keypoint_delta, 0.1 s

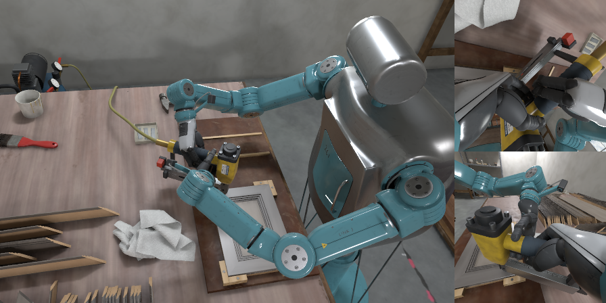R -4 834 797, 55 81 -19, -36 3 -93, 0, tips 12 45 122, 18 52 122, 5 52 122. L 18 817 787, 31 -1 95, 3 -100 -2, 39, tips 15 -13 125, 21 -67 124, 4 -68 123. Base. Camera 1784, 5 70 71, 100 -8 0

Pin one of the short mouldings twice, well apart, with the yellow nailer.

R501495500498501500498501499t506522489i502484492m500497498 L500505498500515501501488500t501479497i500504499m500498501 B500500500
